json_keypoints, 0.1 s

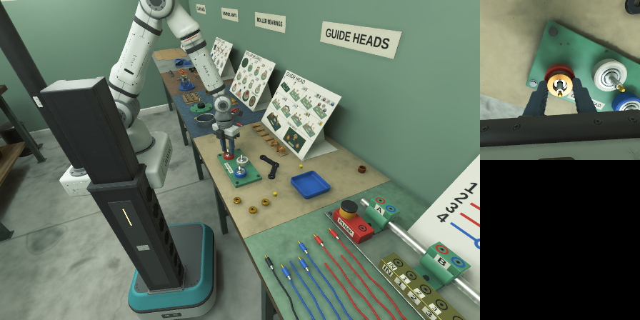R 62 -383 58, -1 -1 -100, -69 -73 1, 36. Base. Camera -805 -400 637, 80 -3 -59, -8 -99 -6
{"arm": {"points": [63.2, -382.2, 177.6, 81.7, -362.6, 57.4, 43.3, -403.3, 57.9]}, "base": [0.0, 0.0, 0.000]}

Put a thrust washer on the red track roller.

{"arm": {"points": [63.1, -382.0, 175.8, 77.9, -366.5, 55.6, 47.1, -399.2, 56.0]}}
